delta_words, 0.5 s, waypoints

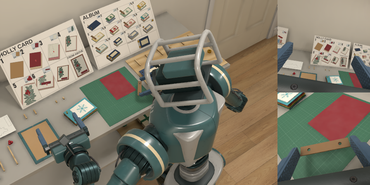R 30 1407 1273, -83 56 3, 2 -1 100, 94. L -244 961 706, -52 7 85, 86 -1 52, 110. Base. Camera 2287, 1 75 66, 100 -1 0

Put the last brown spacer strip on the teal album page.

R left 171 up 2 near 75 ccw 25 close 10 L right 0 B500500500
